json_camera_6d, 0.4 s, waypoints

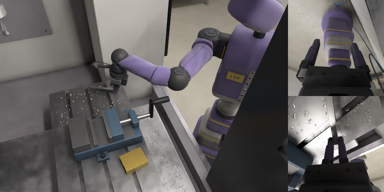R -118 -26 989, -17 64 75, 18 -73 66, 10. L 348 212 953, 0 67 74, -90 -32 30, 68. Camera 1210, 0 -67 -74
{"right": {"position": [-0.118, -0.026, 0.989], "rotation": [-0.969, -0.247, -0.008, 0.180, -0.728, 0.661], "gripper": 0.010}, "left": {"position": [0.348, 0.212, 0.953], "rotation": [-0.438, 0.666, -0.604, -0.899, -0.323, 0.296], "gripper": 0.068}}

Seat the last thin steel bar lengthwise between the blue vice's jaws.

{"right": {"position": [-0.120, -0.038, 0.969], "rotation": [-0.971, -0.238, -0.012, 0.170, -0.729, 0.663], "gripper": 0.000}, "left": {"position": [0.348, 0.213, 0.953], "rotation": [-0.438, 0.665, -0.605, -0.899, -0.323, 0.295], "gripper": 0.068}}
